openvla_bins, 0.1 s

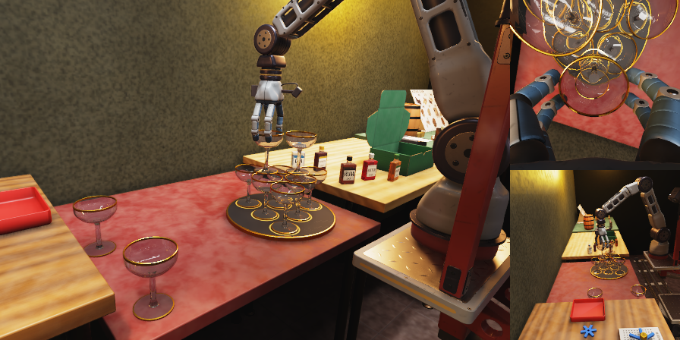R 36 -103 953, -4 96 28, -34 25 -91, 83, tips 19 -52 147, 18 47 147, -18 47 147, -18 -50 147. Camera 412, 5 -96 -28

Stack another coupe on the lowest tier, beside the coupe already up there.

128 119 125 128 130 128 210 128 125 128 128 130 128 128 131 128 128 125 128
